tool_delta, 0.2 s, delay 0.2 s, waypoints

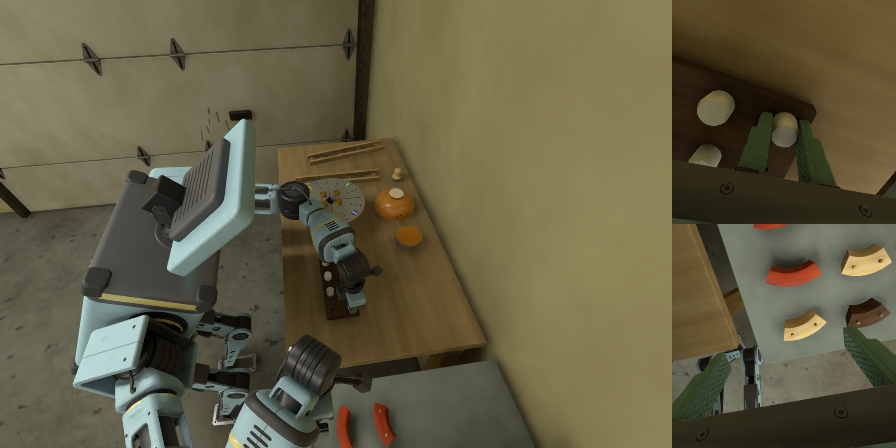R -37 744 184, 1 100 0, 15 0 -99, 110. L 46 935 499, 1 100 0, 27 0 -96, 23. Base. Camera 1769, 0 74 67, 100 0 0

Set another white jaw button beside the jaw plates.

R500500500500499500500 L503486458500499501478 B500500500
